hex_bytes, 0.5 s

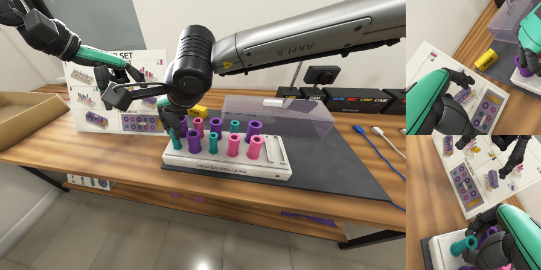R -93 241 273, -4 100 2, -56 -4 83, 17, tips 15 30 125, 24 62 126, 6 62 125, -10 43 56, -22 42 51. L -224 172 354, 0 100 2, -65 1 -76, 96, tips 15 9 124, 24 -103 125, 6 -102 125, -10 -40 66, -21 -39 60. Base. Camera 359, -4 69 73, 100 6 0

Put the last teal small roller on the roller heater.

7E47E07478027FF82AAEC7F979A80980887A8088008618078017F08157FB7FC8148D47A38087FE801777000800800800800800800800800800800800800800800800800800800
